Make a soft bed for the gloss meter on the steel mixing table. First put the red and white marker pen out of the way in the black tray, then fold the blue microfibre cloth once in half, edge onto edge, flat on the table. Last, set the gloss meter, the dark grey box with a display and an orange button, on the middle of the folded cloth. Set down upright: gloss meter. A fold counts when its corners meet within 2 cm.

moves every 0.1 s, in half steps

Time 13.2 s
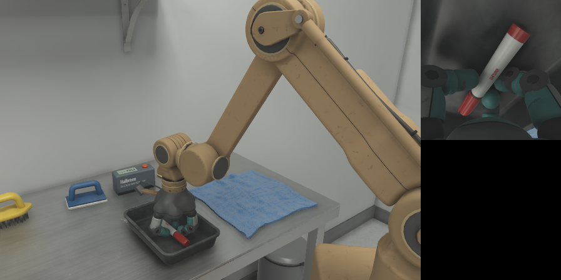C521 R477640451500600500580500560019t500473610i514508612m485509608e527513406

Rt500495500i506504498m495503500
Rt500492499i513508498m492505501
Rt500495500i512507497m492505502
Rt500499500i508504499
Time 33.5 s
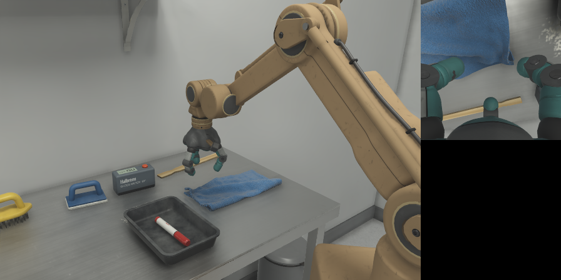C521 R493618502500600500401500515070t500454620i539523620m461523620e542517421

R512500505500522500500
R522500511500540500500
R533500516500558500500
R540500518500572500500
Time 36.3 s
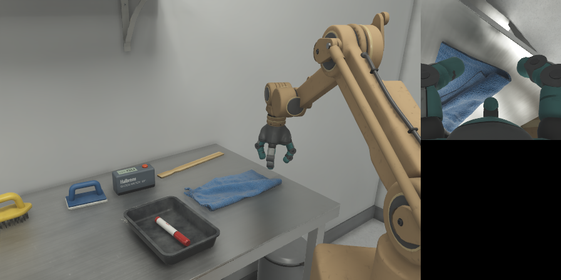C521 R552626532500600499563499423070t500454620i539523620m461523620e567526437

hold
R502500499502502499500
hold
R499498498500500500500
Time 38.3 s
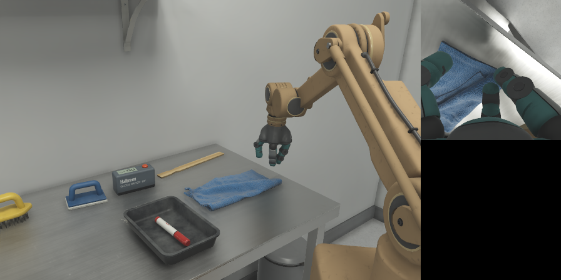C521 R552626532500600500571500430038t500441620i513507622m488507621e567526437

R489500497500432500500i494496497m506496497
R486500495500416500500i497498498
R484500494500404500500
R482500494500400500500m501500500
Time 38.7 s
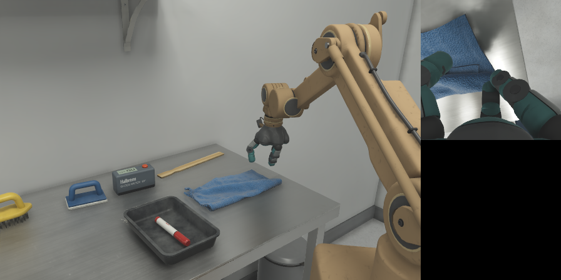C521 R549626531500600500597500477033t500441620i509505620m491505620e565526437

R480500495500400500500
R482500494500400500500i498499499
R484500494500400500500
R484500494500400500500i498499499
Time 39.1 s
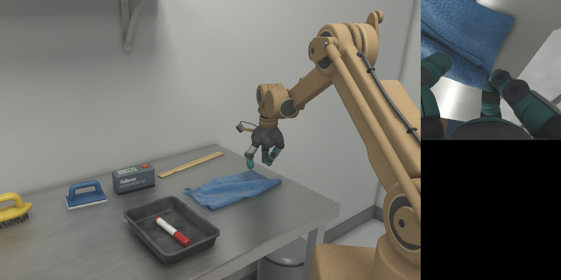C521 R545626529500600500583500556033t500441620i510506620m491505620e564525436

R482500496498400501500i499500500
R481502497498398501500
R482502494500398500500
R482502494500400500500
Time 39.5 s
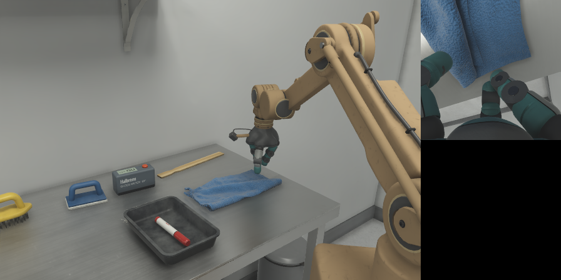C521 R541627528500600500522500598033t500441620i509505620m491505620e562526436

R482502494500400500500
R482504496500400500500
R482504494500400500500
R482504494500400500500
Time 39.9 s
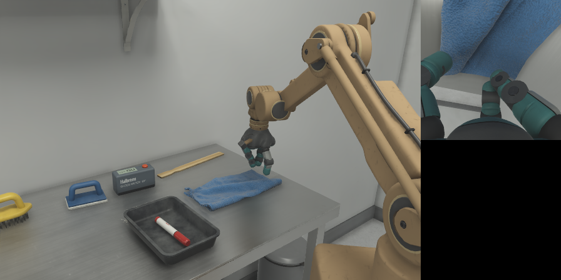C521 R538627528500600500459500591033t500441620i509505620m491505620e560526436

R482504494500398500500
R484504494500398500500
R484506494500400500500
R482506494500400500500
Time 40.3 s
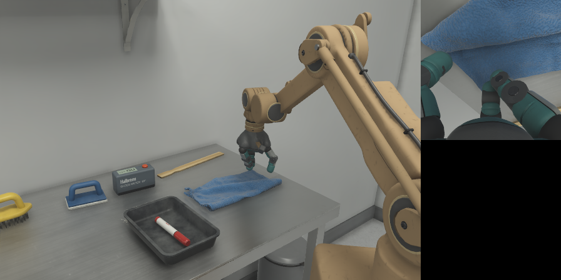C521 R534629527500600500408500539033t500441620i509505620m491505620e559526435

R482506494500400500500
R482504494500404500500
R484504496499410498500
R487504497499424498500
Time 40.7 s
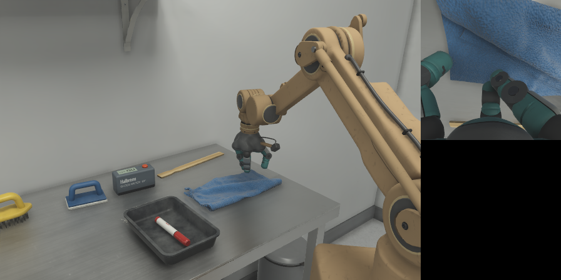C521 R530630525500600500407500463033t500441620i509505620m491505620e557527435

R491504496500444500500
R495502497500466500500
R498500499500486500500
hold
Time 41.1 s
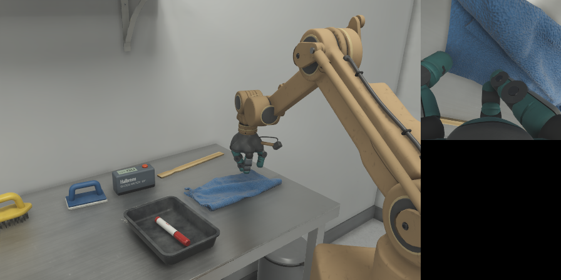C521 R529631525500600500417500444033t500441620i509505620m491505620e556528435

hold
hold
R501512498499500502500
R505528495
R510532491499500502500
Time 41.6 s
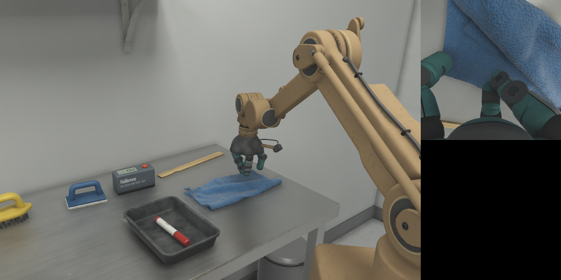C521 R529633525499600499417499444033t500441620i509505620m491505620e556529436

R513524486499500502500
R514514484
R514506482
R514500482
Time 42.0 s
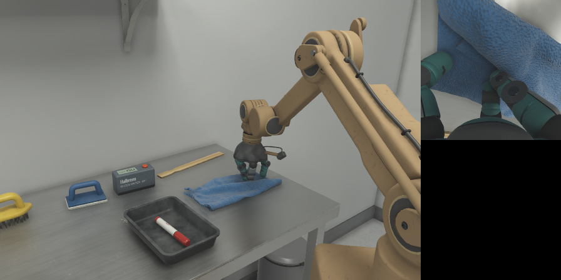C521 R532637522498600499417498444033t500441620i509505620m491505620e557529436

R512500484
R511502487
R510504489
hold
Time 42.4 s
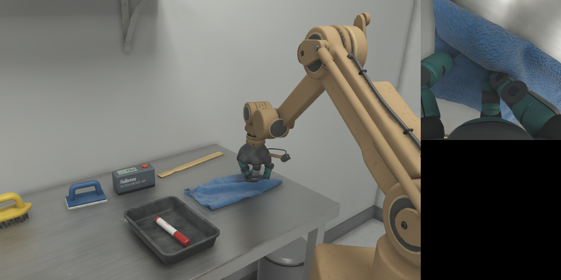C521 R534638519498600499417498444033t500441620i509505620m491505620e558526435

R501498498
hold
hold
R500500500
R500502500
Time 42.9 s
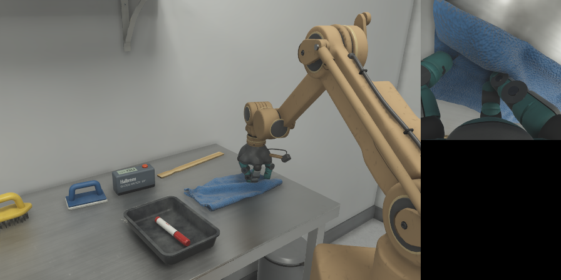C521 R534638518498600499417498444033t500441620i509505620m491505620e558526435

hold
hold
hold
Rt500519500
Rt500521500
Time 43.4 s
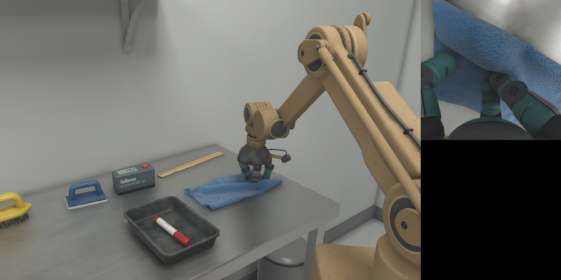C521 R534638518498600499417498444027t500449620i509505620m491505620e558527435

hold
hold
hold
hold
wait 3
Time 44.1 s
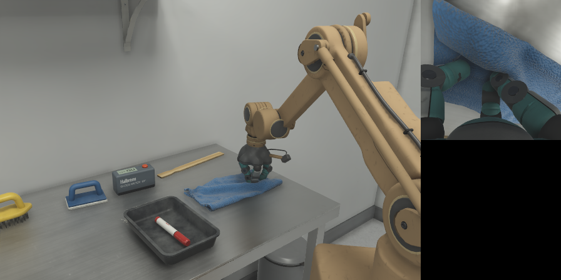C521 R534638518498600499417498444019t500461620i509505620m491505620e558527435

R498482501502500499500
R499464502502504499500
R501458502501524498500
R504464499501548498500
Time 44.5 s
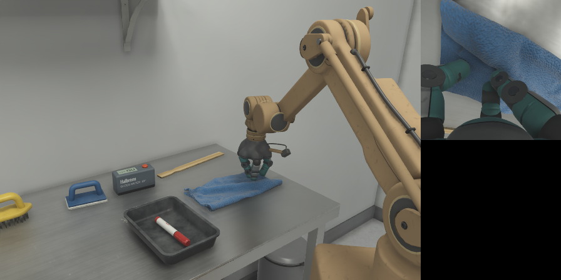C521 R534632519499600500413499450019t500461620i509505620m491505620e558523433

R506476498500554500500
R503490497500532500500
R502498499500510500500
hold
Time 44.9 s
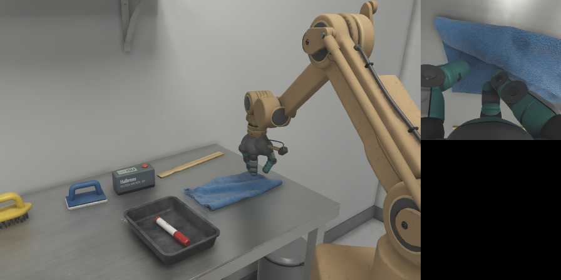C521 R535629518500600500404500473019t500461620i509505620m491505620e559521432

Rt500496500
Rt500474500
Rt500468500
Rt500473499
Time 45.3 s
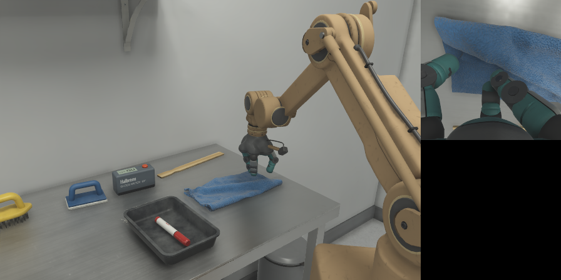C521 R535629519499600500404500473032t500442621i509505620m491505620e559521432

Rt500485499
hold
hold
hold
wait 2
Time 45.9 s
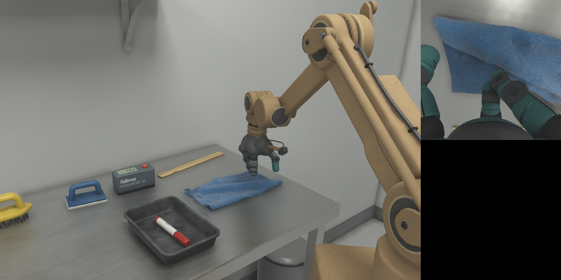C521 R535629519499600500404500473042t500427620i509505620m491505620e559521432

R501498498500516500500
R503498497500536500500
R507498496500556500500
R509496495500572500500
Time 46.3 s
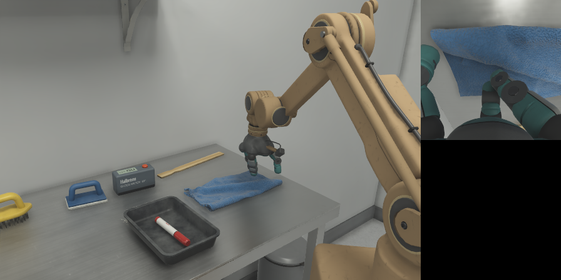C521 R536629518500600500400500497042t500427620i509505620m491505620e559520432

R511496495500586500500
R512496493500594500500
R512496493500596500500
R511496495500596500500
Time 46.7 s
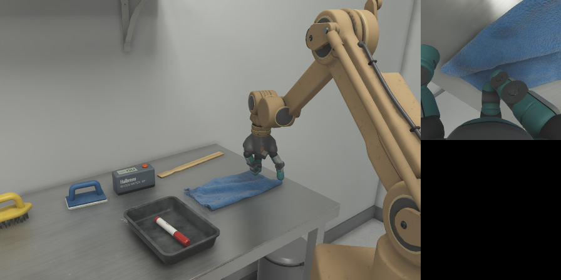C521 R538628517500600501420500559042t500427620i509505620m491505620e560519431

R511496495498596501500
R513498494498596501500
R513498494500596500500
R512496493500596500500
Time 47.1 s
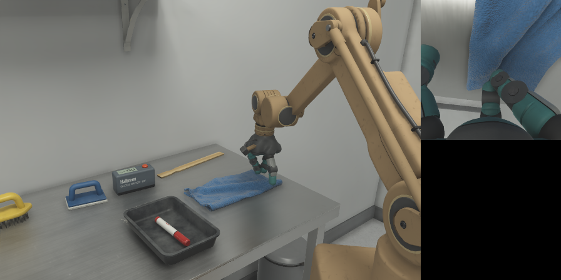C521 R540628516500600500469500595042t500427620i509505620m491505620e562518430

R512496493500596500500
R512498493500596500500
R511498495500596500500
R511498495500596500500
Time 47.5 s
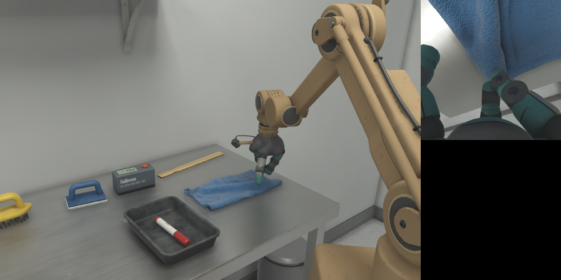C521 R543627514500600500547500588042t500427620i509505620m491505620e563516430

R511500493500596500500
R512500493500596500500
R512498493500596500500
R513500494500596500500
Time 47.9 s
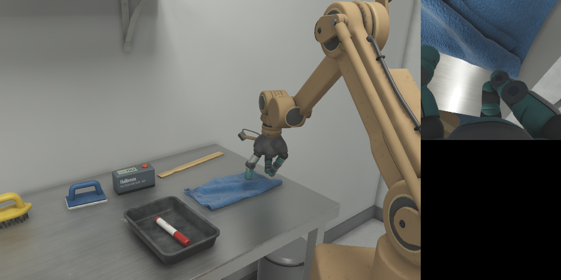C521 R545627513500600500589500545042t500427620i509505620m491505620e564515429

R513500494500596500500
R511500493500596500500
R511500493500598500500
R511500493500596500500
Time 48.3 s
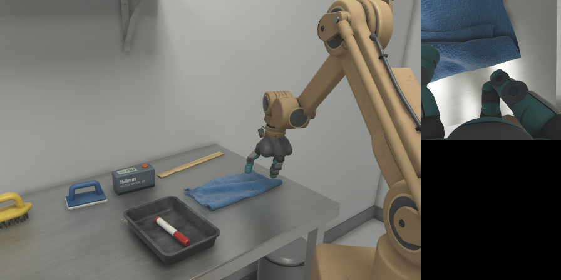C521 R548628512500600500594500466042t500427620i509505620m491505620e565515429

R511500495500588500500
R511500495499578498500
R507500496499560498500
R505500497500542500500
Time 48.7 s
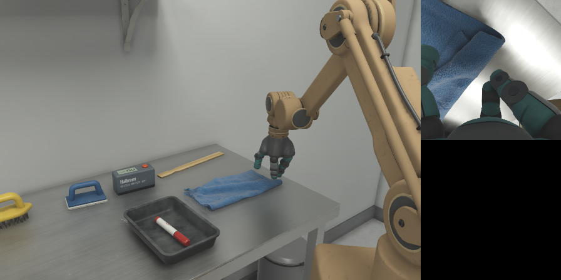C521 R550628511500600500565500424042t500427620i509505620m491505620e566514428

R503500497500522500500
R501498498500508500500
hold
hold
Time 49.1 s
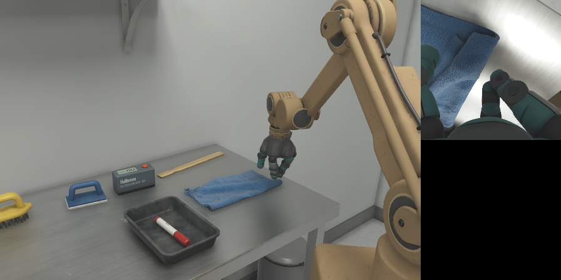C521 R550628510500600500553500415042t500427620i509505620m491505620e566514428

R502510501
R504522501
R506532500502498499500
R506536500
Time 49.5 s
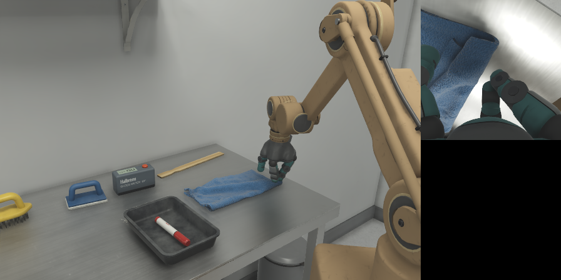C521 R551632511500600500553500415042t500427620i509505620m491505620e566516430

R504534501
R502524499
R500512500
hold
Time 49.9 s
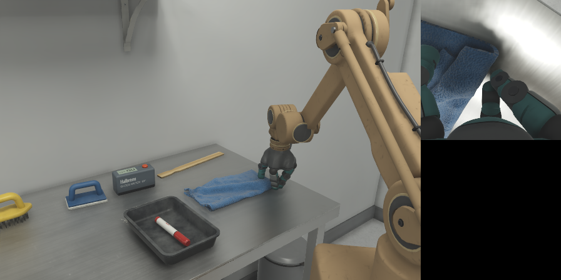C521 R552637511500600501554500416042t500427620i509505620m491505620e566519432

hold
hold
Rt500517500
Rt500524501
Rt500523500
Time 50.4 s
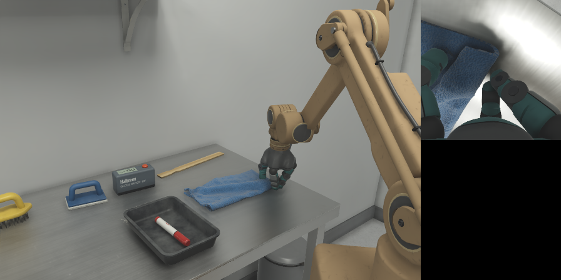C521 R552637511500600501554500416033t500440621i509505620m491505620e566519432

Rt500515499
hold
hold
hold
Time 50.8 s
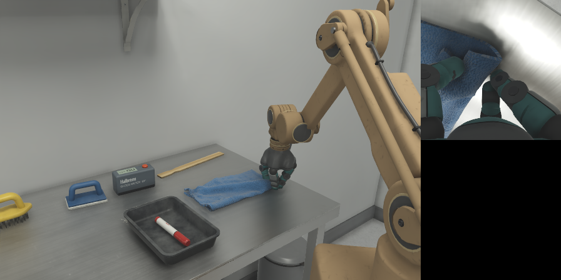C521 R552637511500600501554500416023t500455620i509505620m491505620e566519432

hold
hold
R502486499
R500472500
R490468501496500499500
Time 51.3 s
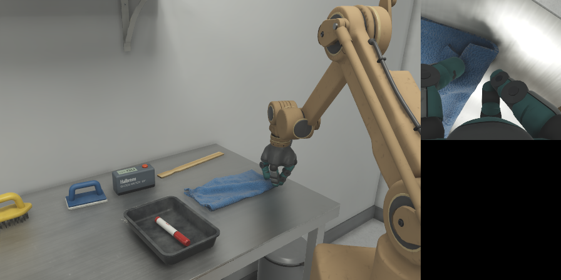C521 R552634511500600500553500415023t500455620i509505620m491505620e566517431

R480472501493500496500
R469482506490500492500
R465492507488502493500
R465498507488502493500
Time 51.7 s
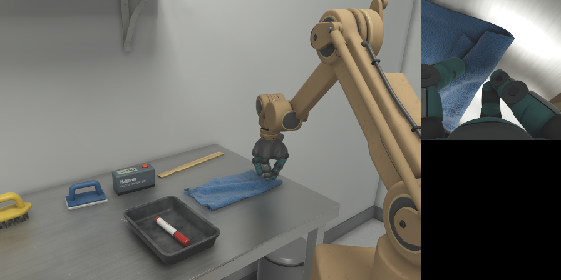C521 R545631512505600492552491415023t500455620i509505620m491505620e563519431

R472500505490500494500
R484500502493500498500
R496498499
R500498500500500500500
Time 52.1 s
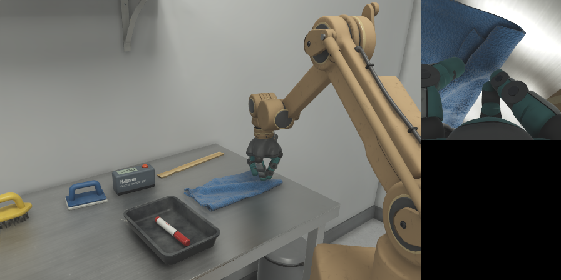C521 R542630512507599488552486416023t500455620i509505620m491505620e560522433

hold
R500502500
R500512500
R500522500
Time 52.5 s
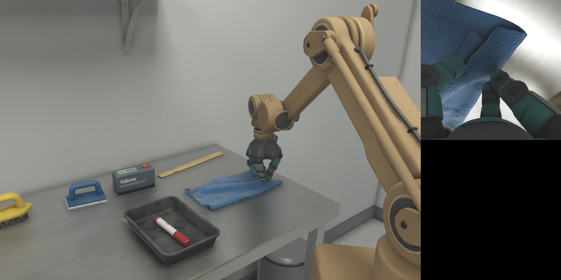C521 R542632513507599488552486416023t500455620i509505620m491505620e560522433

R499526502
R499524502
R500516500
hold
